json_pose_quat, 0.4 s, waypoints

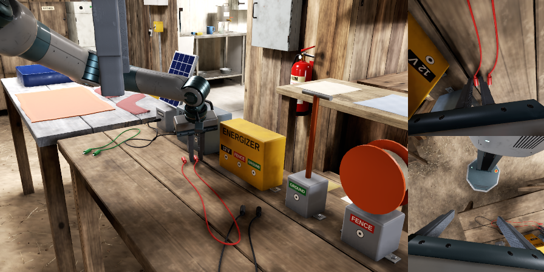R 356 -66 417, 0 0 -100, 0 100 0, 128. L 533 568 17, 4 35 -94, -99 -12 -9, 19. Base. Camera 398 -544 505, 14 93 -35, 99 -15 0
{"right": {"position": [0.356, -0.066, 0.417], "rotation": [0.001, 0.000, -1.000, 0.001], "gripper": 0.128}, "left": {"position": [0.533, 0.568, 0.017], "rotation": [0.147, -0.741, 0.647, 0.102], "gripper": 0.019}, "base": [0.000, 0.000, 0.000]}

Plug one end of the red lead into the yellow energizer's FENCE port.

{"right": {"rotation": [0.001, 0.000, -1.000, 0.002]}, "left": {"position": [0.534, 0.567, 0.023], "rotation": [0.147, -0.734, 0.656, 0.100], "gripper": 0.000}}
